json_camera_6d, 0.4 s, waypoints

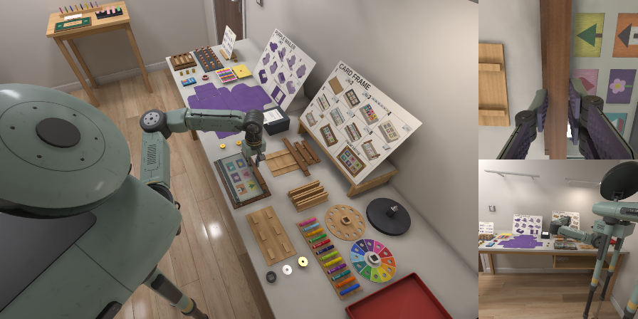R 61 22 1085, 4 63 78, -93 31 -21, 22. Base. Camera 920, -4 -63 -77
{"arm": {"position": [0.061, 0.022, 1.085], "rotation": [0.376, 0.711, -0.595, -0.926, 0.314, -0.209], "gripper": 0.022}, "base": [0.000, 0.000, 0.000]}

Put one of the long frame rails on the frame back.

{"arm": {"position": [0.061, 0.026, 1.091], "rotation": [0.376, 0.711, -0.595, -0.926, 0.314, -0.210], "gripper": 0.013}, "base": [0.000, 0.000, 0.000]}
